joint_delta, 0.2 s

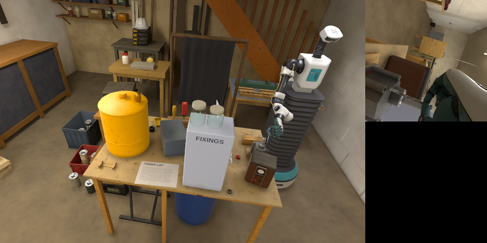R joints 24 12 83 -19 -41 -44, 629 -418 205, 43 -80 -43, 88 47 0, 0, tips 18 38 106, 19 51 108, 6 45 63, -10 43 56, -22 42 51. Torso joints 410. Base. Camera 1765 -914 1038, -82 -7 -57, -12 99 5

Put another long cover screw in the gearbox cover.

R499501501504499497501t500505497i501495497m500500500r500500500l501499500 B500500500
